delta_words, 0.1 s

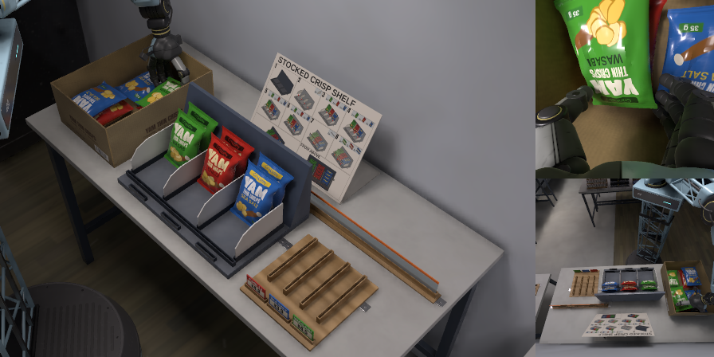R -313 1424 1832, 16 97 -20, -68 25 69, 109, tips 0 -67 176, 30 65 178, 0 65 178, -30 65 178. Base. Camera 1472, 0 72 70, 100 0 0

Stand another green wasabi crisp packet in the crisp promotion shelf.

R right 4 down 1 near 5 tipaway 1 tipleft 1 open 4t500499500i500501500m500501500r500501500 B500500500
